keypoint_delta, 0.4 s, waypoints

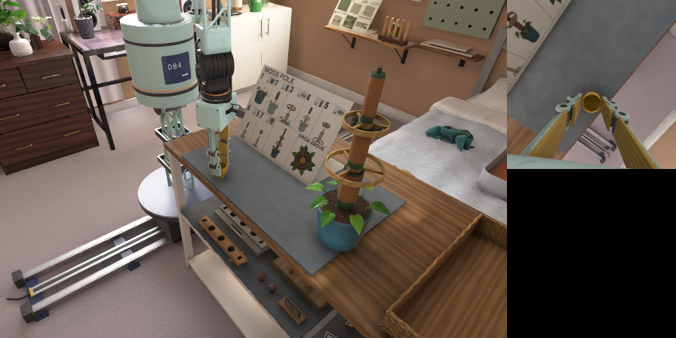R -100 638 879, 0 100 0, -36 0 -93, 47. Camera 698, 1 60 80, 100 -2 0

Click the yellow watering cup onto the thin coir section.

R546358466497500488505500509
